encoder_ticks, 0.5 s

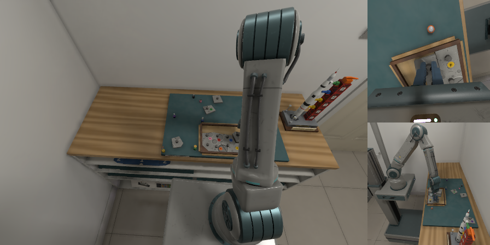R joints -12 36 -30 130 45 24 46, 424 -90 63, 0 0 -100, -98 19 0, 11. Torso joints 535. Base. Camera -5 158 756, 57 6 -82, 10 -99 0
1910,2457,1706,3531,2562,2325,2567,11,535,0,0,2048

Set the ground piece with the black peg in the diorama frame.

1940,2476,1740,3530,2589,2299,2540,0,535,0,0,2048
